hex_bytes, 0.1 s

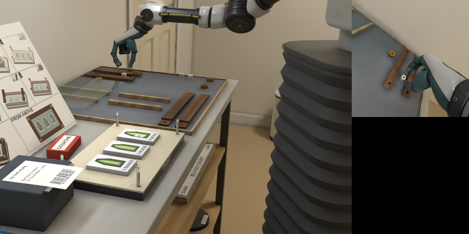R -175 372 1528, 0 100 0, -96 0 28, 29, tips 15 25 124, 24 69 126, 6 69 125, -10 40 66, -21 39 59. Base. Camera 434, 1 35 94, 100 -3 0

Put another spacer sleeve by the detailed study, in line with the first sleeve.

805801877800800800B10800800800800800800800800800800800800800800800800800800
